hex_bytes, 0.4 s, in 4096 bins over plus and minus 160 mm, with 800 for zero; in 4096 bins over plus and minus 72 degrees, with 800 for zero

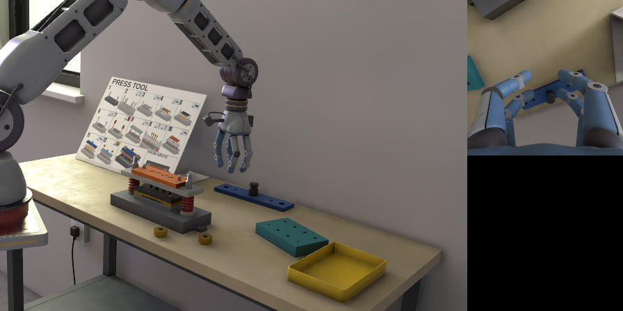R 25 398 1444, 0 100 0, -48 0 88, 41, tips 19 -29 146, 18 28 146, -18 28 146, -18 -28 146. Camera 1308, 2 25 97, 100 -8 0

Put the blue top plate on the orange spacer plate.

50281F98B8078035AAA90800800800800800800800800800800800800
